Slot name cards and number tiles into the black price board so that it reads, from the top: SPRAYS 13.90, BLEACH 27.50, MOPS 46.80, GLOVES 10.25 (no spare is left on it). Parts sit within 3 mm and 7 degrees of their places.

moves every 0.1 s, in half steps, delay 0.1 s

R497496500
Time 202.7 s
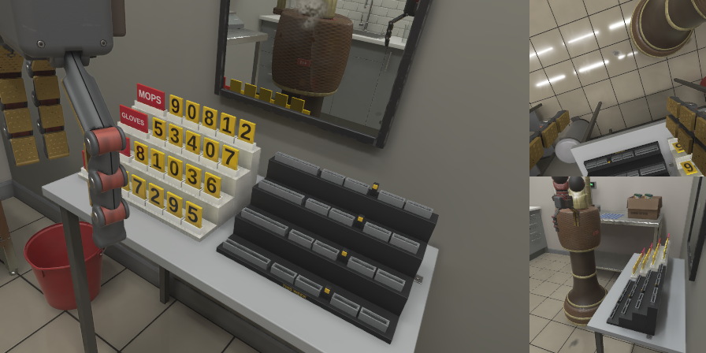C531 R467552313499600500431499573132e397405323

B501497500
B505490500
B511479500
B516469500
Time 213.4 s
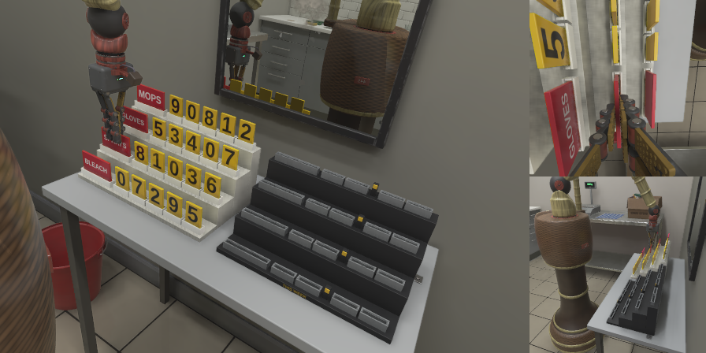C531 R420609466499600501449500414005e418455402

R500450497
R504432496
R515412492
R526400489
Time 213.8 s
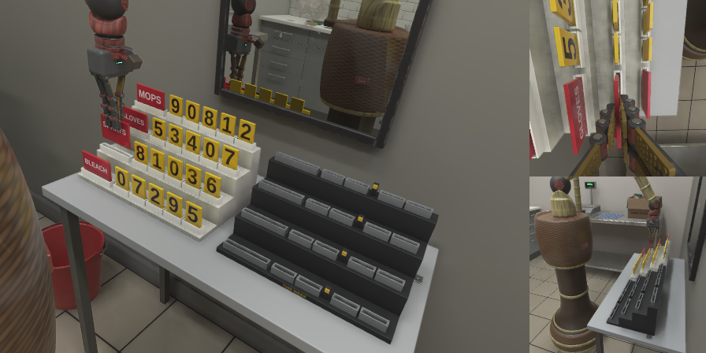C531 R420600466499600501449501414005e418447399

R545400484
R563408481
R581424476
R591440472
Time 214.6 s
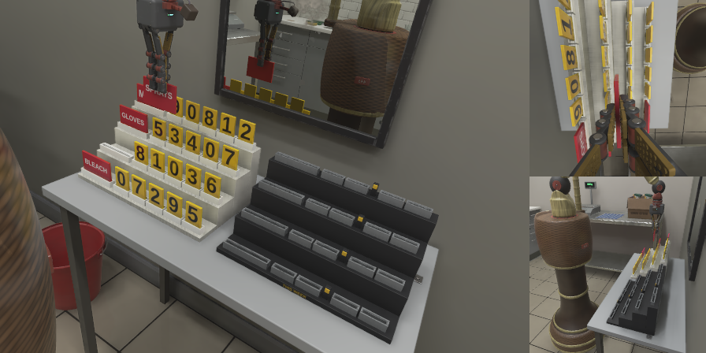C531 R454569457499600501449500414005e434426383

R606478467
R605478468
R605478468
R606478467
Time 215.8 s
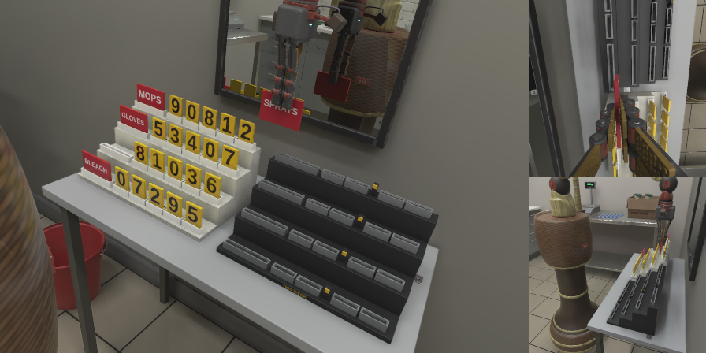C531 R523563437499600501449500414005e468429371

R559548480
R532548489
R511536494
R501522496
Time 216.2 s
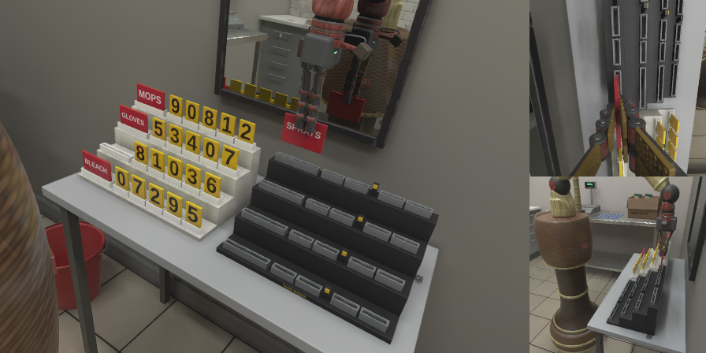C531 R534573434499600501449500414005e477438371

hold
hold
R500496497
R500498497
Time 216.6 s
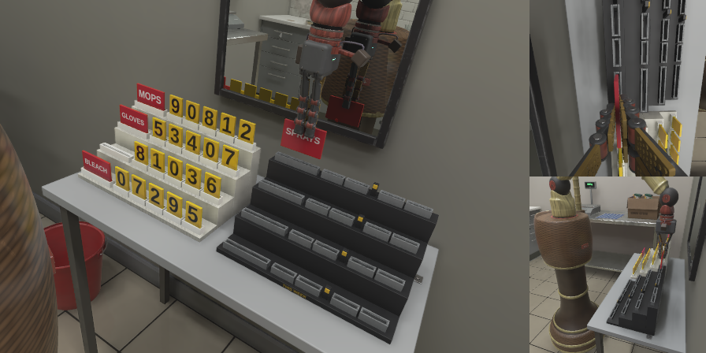C531 R535576433500600501449501414005e478440372

R500500497
R497510497500502500500
R496520499499502501500
R497522497
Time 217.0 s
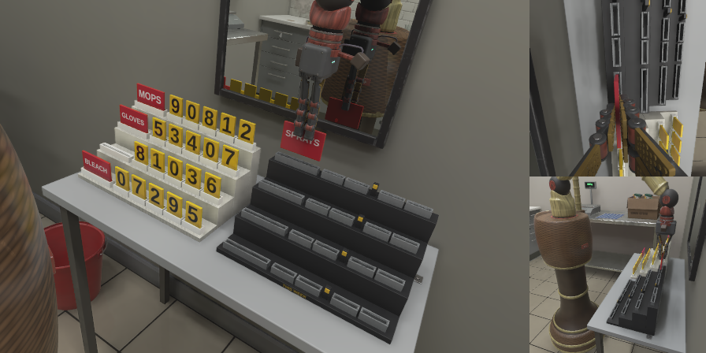C531 R535577433499600501448501414005e478441372

R500518497
R500516497
R498518496
R500514497
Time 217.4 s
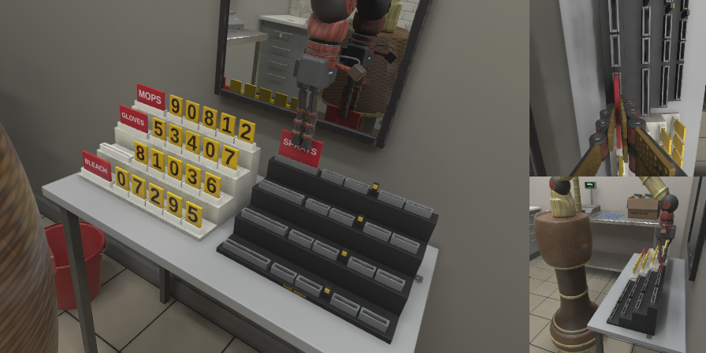C531 R534583434499600500448499414005e480445374

R500508497
R500502497
hold
hold
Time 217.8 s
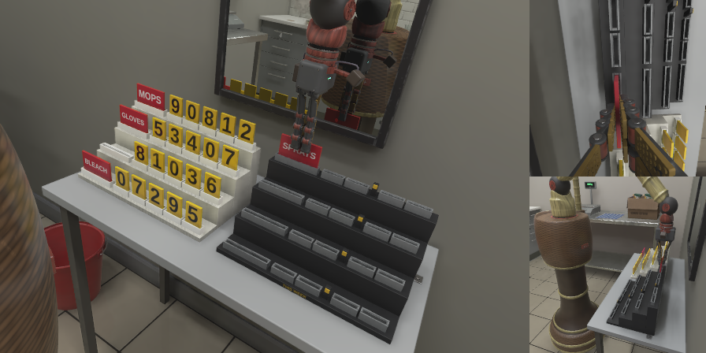C531 R534585434499600501448500414005e480446374

R500498497500500500510
R500498497500500500508
hold
hold
hold
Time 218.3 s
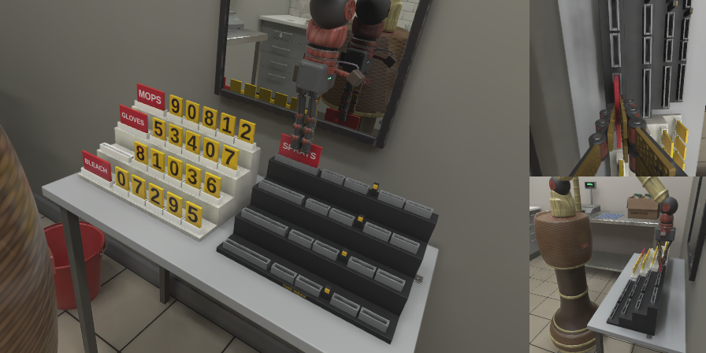C531 R534585434499600500448500414007e480447374

hold
R498490496500500500516
R498480496
R493464502
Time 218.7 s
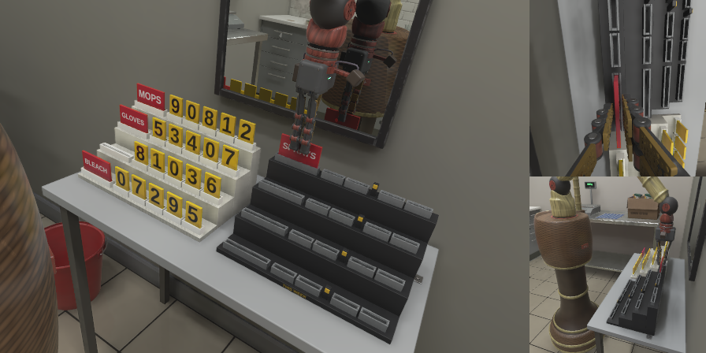C531 R534585433499600500448499414014e480446374

R481448509
R460442520
R438448533
R423458543500500500500
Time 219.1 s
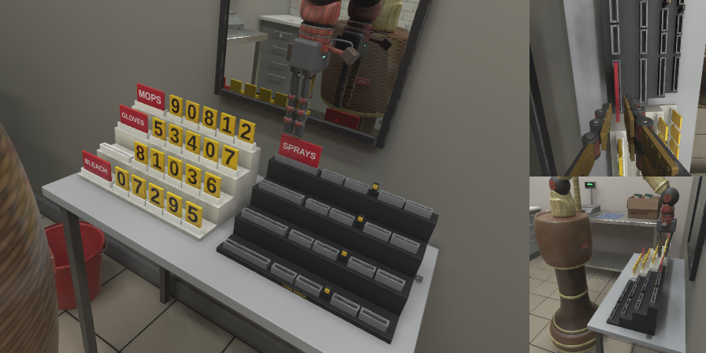C531 R528575437499600501448500414022e476440374

R416470548
R415478549
R416482548
R417490546
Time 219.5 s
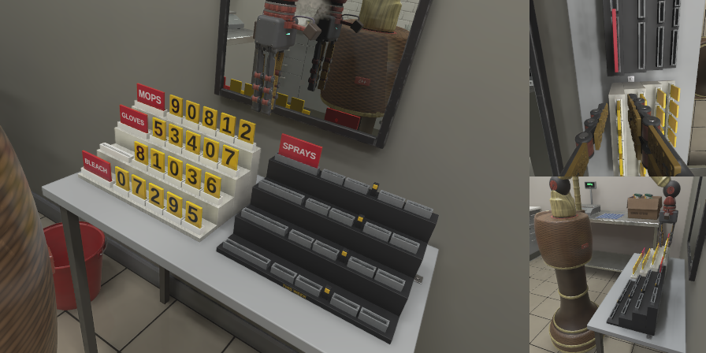C531 R512569447500600500448500414030e465434378

R421498542
R435508536
R453520525
R472524513
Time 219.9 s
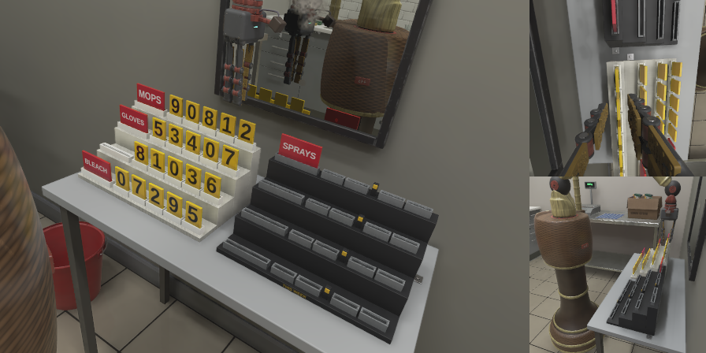C531 R495570457500600500448500414030e457435383

R489520503
R497508500
hold
R498496496
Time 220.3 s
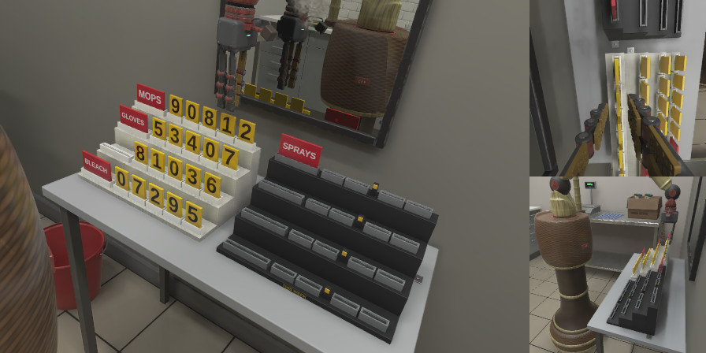C531 R492575459499600500448500414030e456438386

hold
hold
R500508497
R500520497
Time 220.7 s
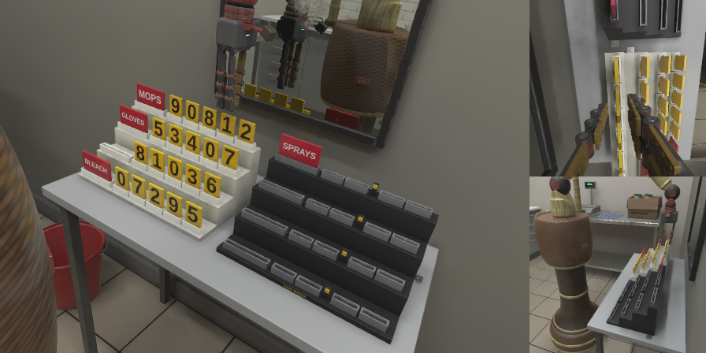C531 R491575459499600500448500414030e455437385

R501534496
R500542497501498499488
R498536496
R498522496
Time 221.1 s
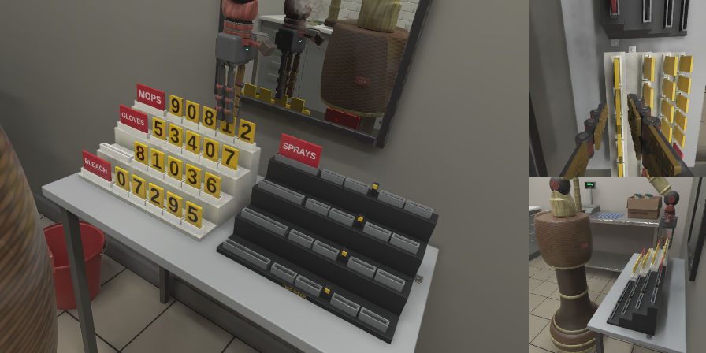C531 R492583459499600500449500414030e457442388

R500506497
hold
hold
R500496497501500501479
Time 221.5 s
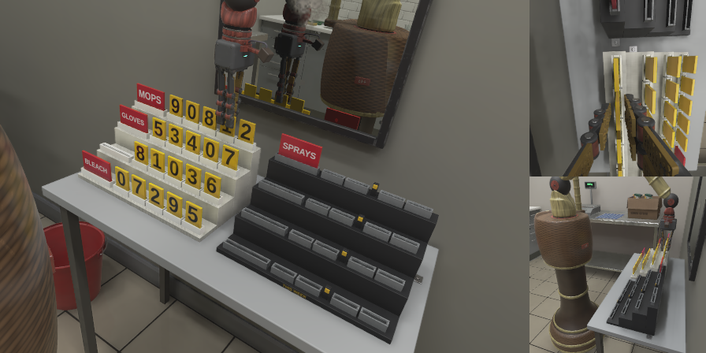C531 R491585459500600501449500414020e457444389

hold
hold
hold
hold
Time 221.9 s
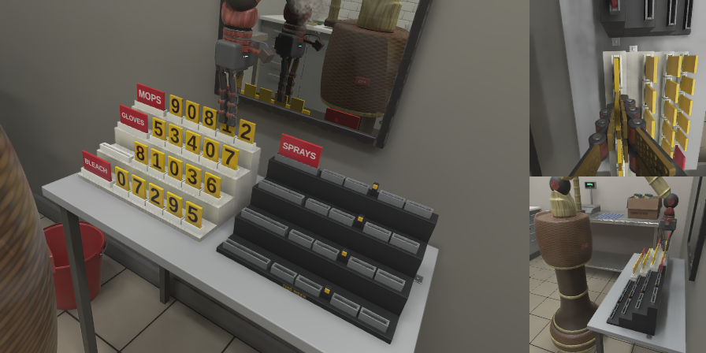C531 R492585459499600501449501414005e457444388

hold
R500490497
R500478497
R501460496
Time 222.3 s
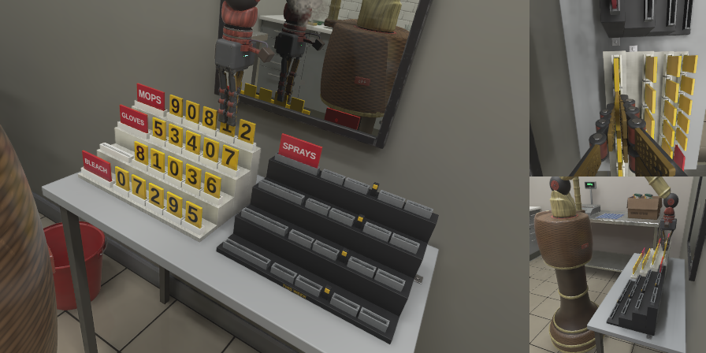C531 R492585459499600501449501414005e457444388

R500444494
R504424493
R512404490
R526398480
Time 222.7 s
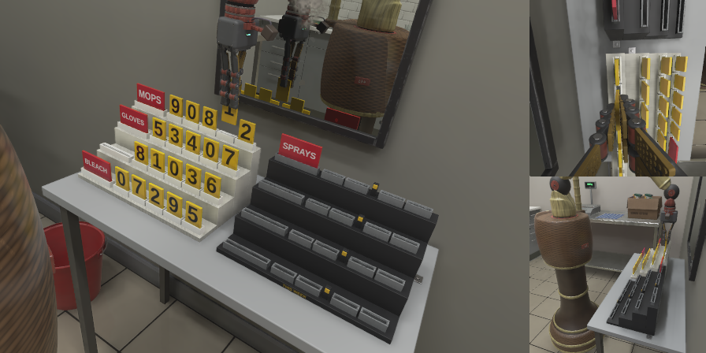C531 R492571459499600502449501414005e455436385

R541410470
R559432462
R574462454
R585488448497502500500
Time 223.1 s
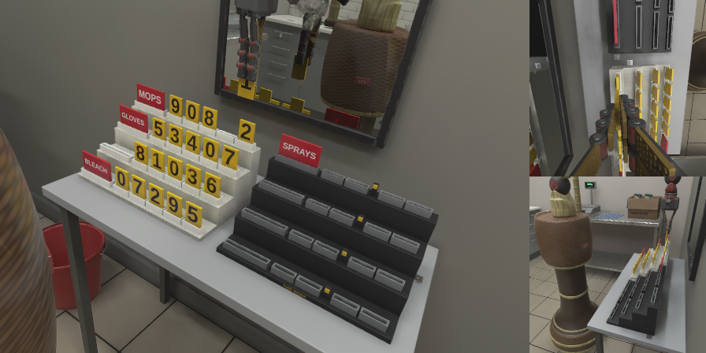C531 R503554452499600502449501414005e457426376

R592504443
R593508442
R593508442
R592508440
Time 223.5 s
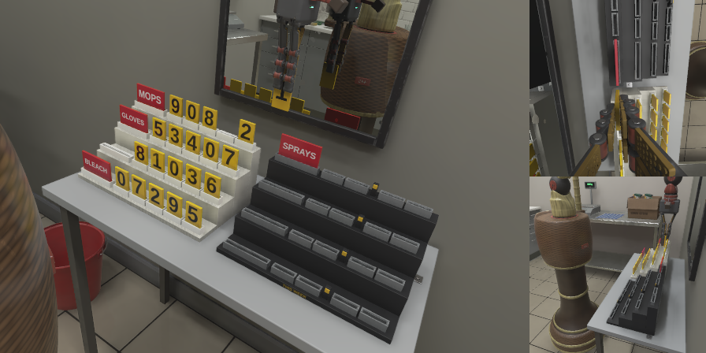C531 R520555442498600501448500414005e467428371

R592510440
R589512443
R582518448
R569530457
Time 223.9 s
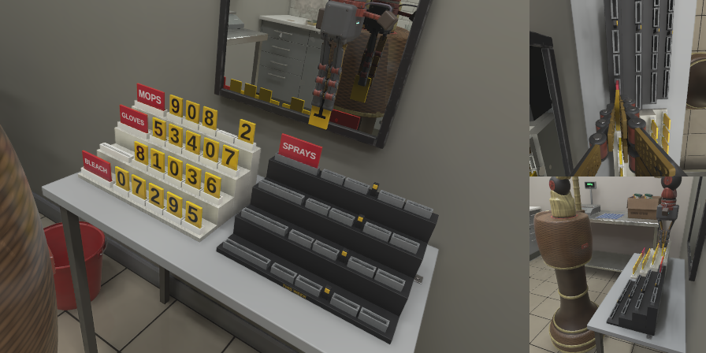C531 R543559429498600501448500414005e478432366

R551552468
R531564477
R515564487
R505548494
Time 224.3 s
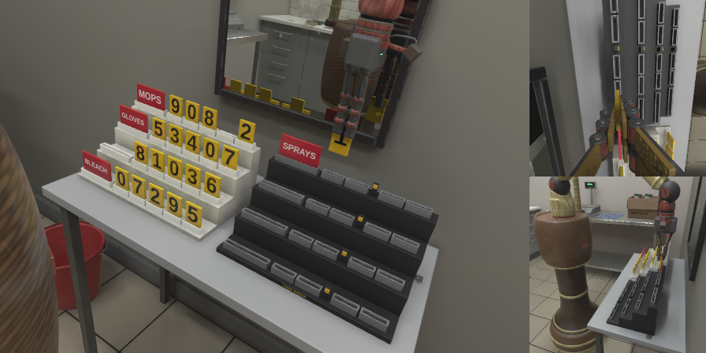C531 R553571422498600500448499414005e486441365

R500530497
R499512499
R497504497
hold
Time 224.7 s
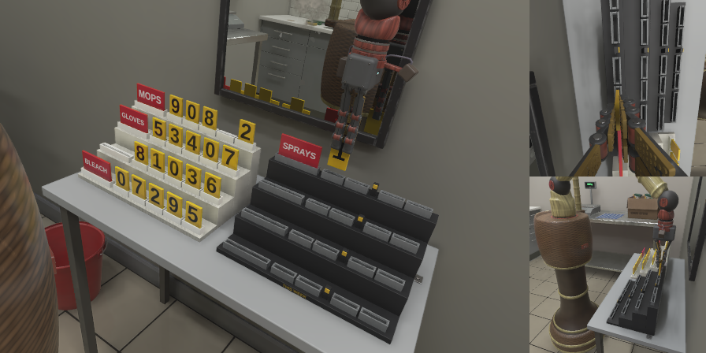C531 R553578422499600501448500414005e488446366

hold
R497504497
R497512497
R497516497
R499514499
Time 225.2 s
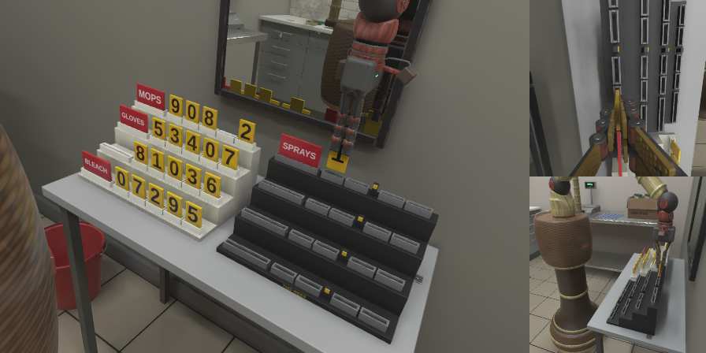C531 R553579422499600500448500414005e489447366

R497516497
R498518496
R500516497
R500510497
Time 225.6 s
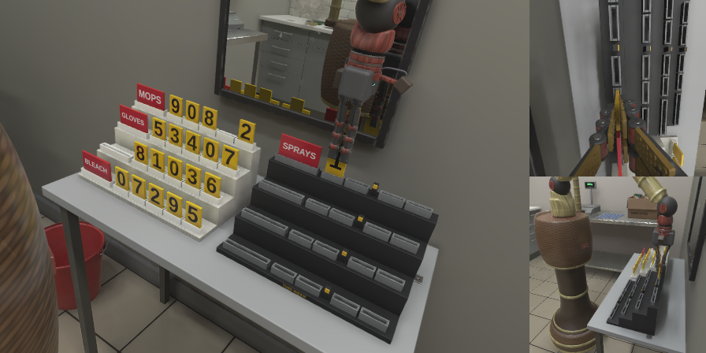C531 R553584422499600501448500414005e490449367

R499502499501500499500
hold
hold
hold
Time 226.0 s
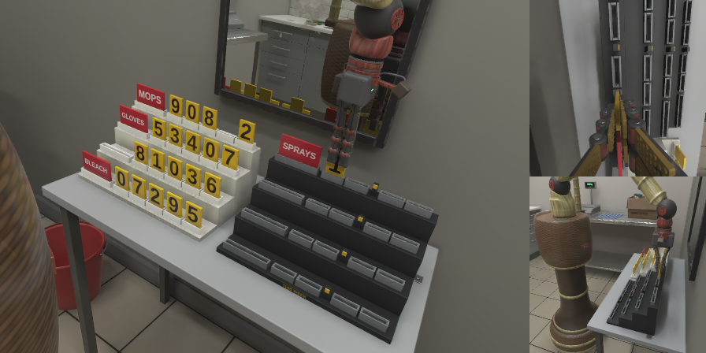C531 R553585422499600501448501414005e490450367

R500498497500500500510
R500498497500500500508
hold
hold
hold
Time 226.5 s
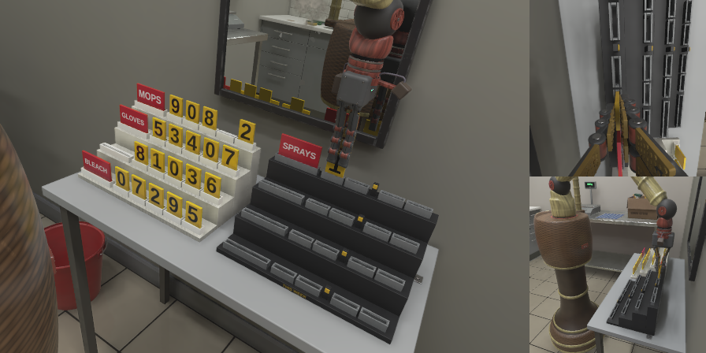C531 R553586422499600501448500414009e490451367

hold
R497488497500500500516
R497478497
R493460499
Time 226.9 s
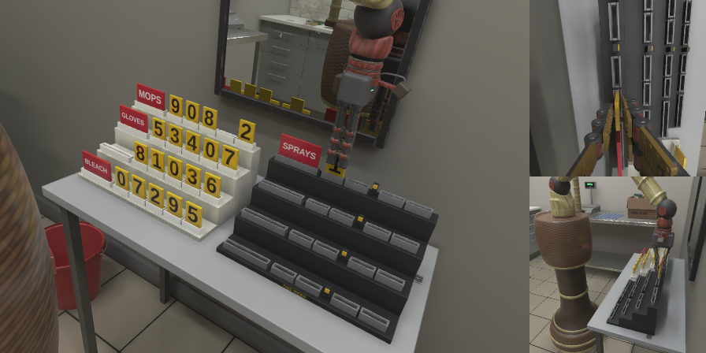C531 R553585422499600501448500414014e490450367

R482442499
R463436502
R439446504
R417464508
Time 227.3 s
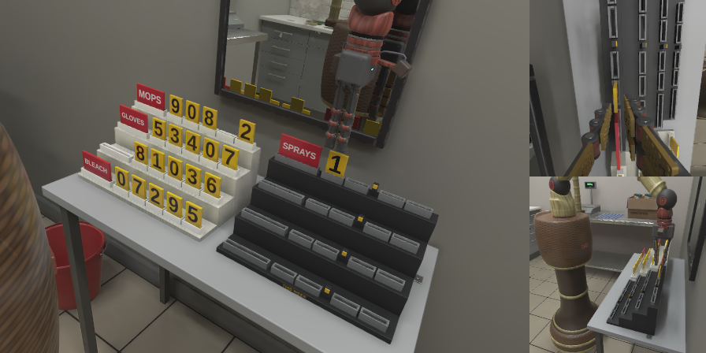C531 R549575423500600501448501414022e485441366

R403482512
R397500512
R397512512
R397518512
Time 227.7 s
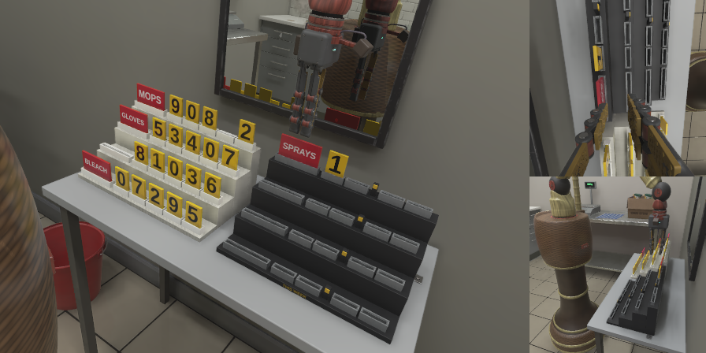C531 R529571425500600501448501414030e474432367

R399522511
R400526509
R401528510
R403534512
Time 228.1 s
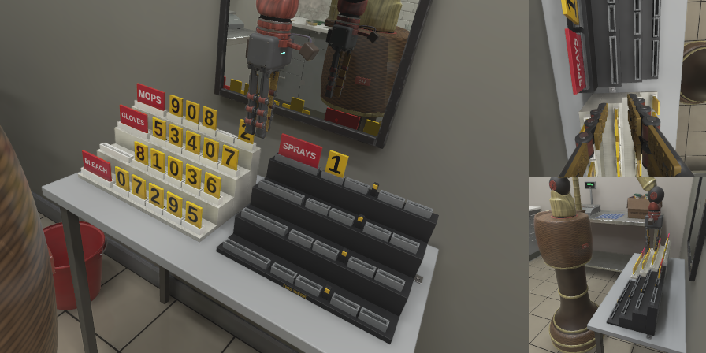C531 R507576428500600500448500414030e464429370

R404540510
R411546509
R420550508
R437550504
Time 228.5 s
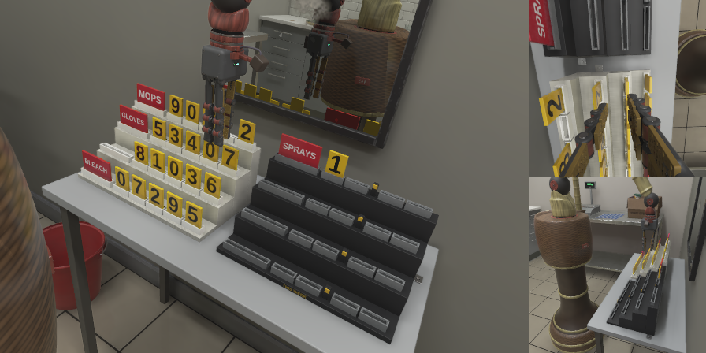C531 R486585431500600500448500414030e455431376

R458548502
R479538500
R491526498
R499512499
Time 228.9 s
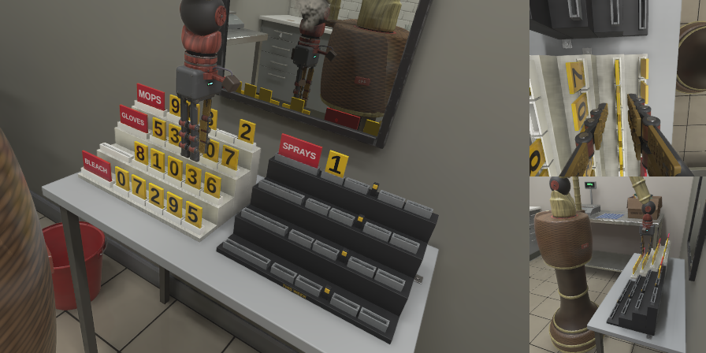C531 R476597432500600500448500414030e452438382

hold
hold
hold
R500506497
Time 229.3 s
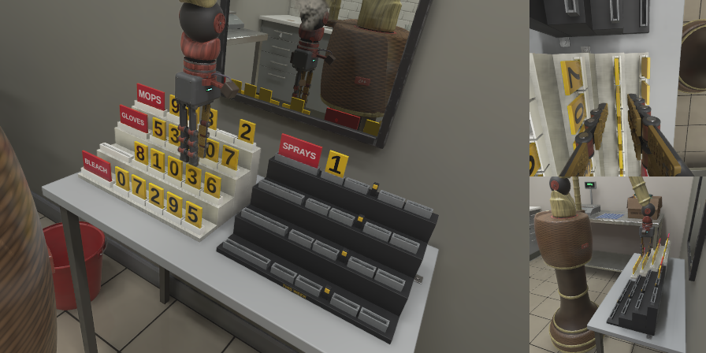C531 R476599433499600501448500414030e452439382

R500518497501498501500
R501534496
R501540496500500500488
R500534497
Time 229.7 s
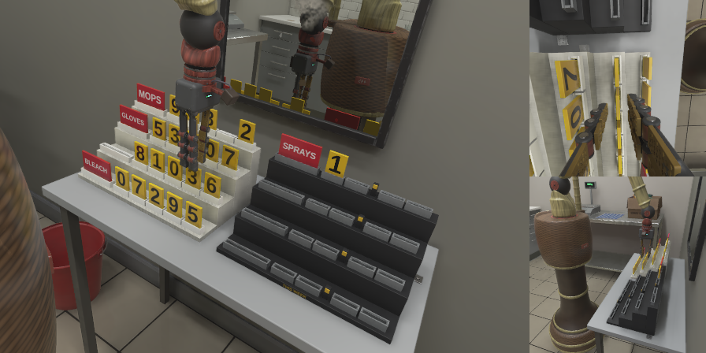C531 R476603433499600501449500414030e453442384

R499520499
R498508496
hold
hold
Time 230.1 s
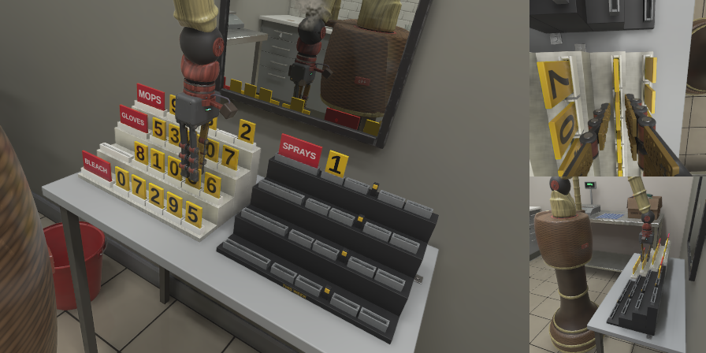C531 R476609432499600500449500414022e454447386

R501496499503500500482
hold
R500496497500500500500
hold
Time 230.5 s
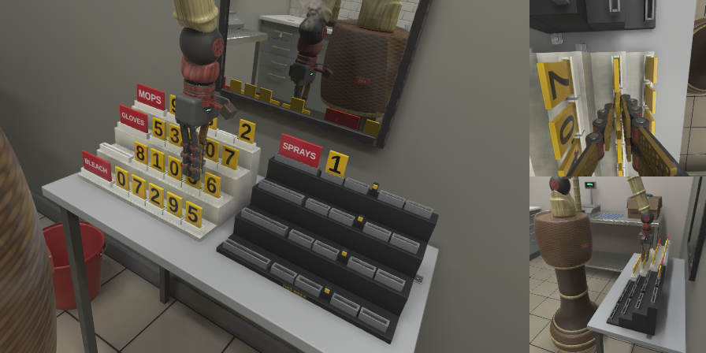C531 R476609432499600502449501414008e454447386

hold
hold
R500494497
R500484497
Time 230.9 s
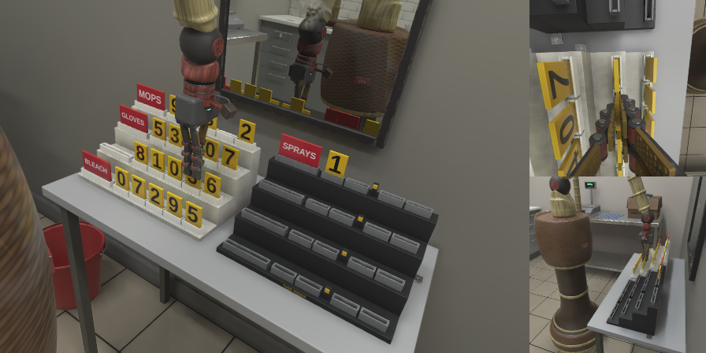C531 R476609432499600501449500414005e454447386

R500470497
R500452497
R503434497
R510412495
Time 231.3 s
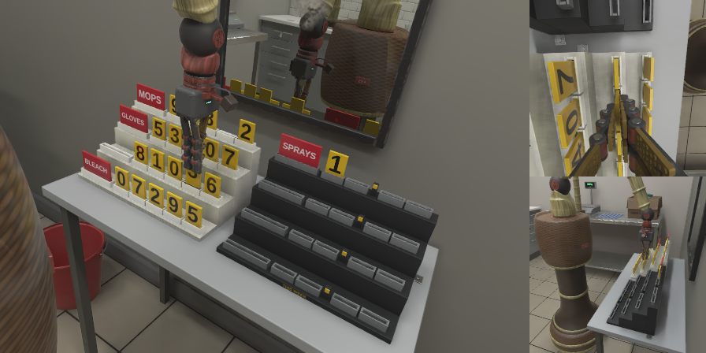C531 R476603432499600501449501414005e453442384

R518400492
R535396491
R550400489
R566412484
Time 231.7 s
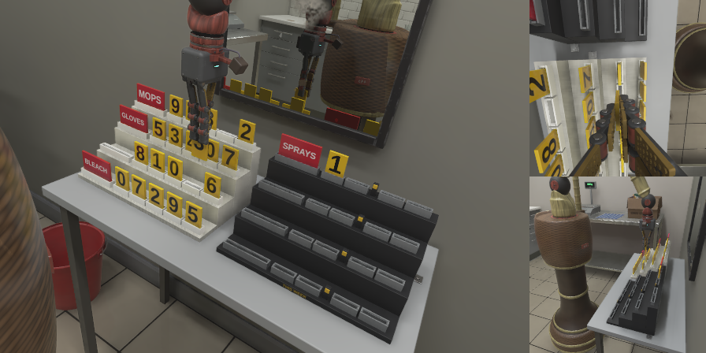C531 R479586432499600502449501414005e452429375

R578424482
R591440480
R600454480
R604466478
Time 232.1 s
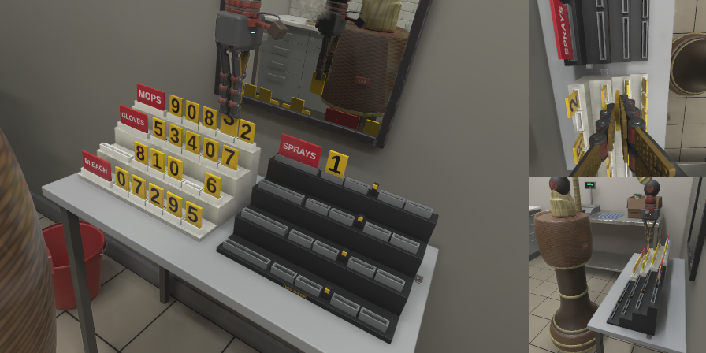C531 R497567428499600501449501414005e457421367

R605472477
R605476477499502499500
R605476477
R605476477
